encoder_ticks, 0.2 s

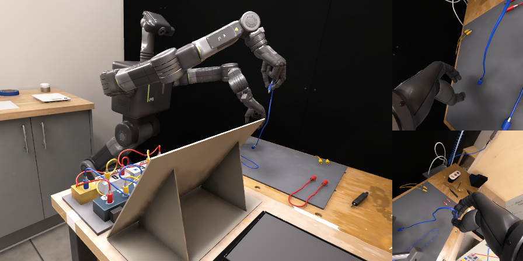R joints 111 12 -68 54 69 -87 45, 643 -51 1202, 0 17 -99, 100 -2 0, 7, tips 15 35 124, 24 56 125, 6 57 125, -10 42 56, -22 41 51. L joints 107 24 -100 90 65 -97 89, 558 143 981, -10 18 -98, -88 -47 0, 34, tips 15 -22 124, 23 -71 125, 7 -71 125, -10 -40 66, -21 -39 59. Torso joints 259. Base. Camera 814 -949 1292, -43 84 -32, 87 48 8
3314,2179,1274,2662,2834,1053,2562,7,15,35,124,24,56,125,6,57,125,-10,42,56,-22,41,51,3260,2317,907,3077,2788,941,3057,34,15,-22,124,23,-71,125,7,-71,125,-10,-40,66,-21,-39,59,259,0,0,2048

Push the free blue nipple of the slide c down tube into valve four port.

3314,2178,1275,2661,2835,1054,2561,0,15,48,120,23,50,123,6,50,122,-10,43,56,-21,41,51,3239,2303,912,3009,2810,964,2994,34,15,-23,124,23,-71,125,7,-71,125,-10,-40,66,-21,-39,60,259,0,0,2048
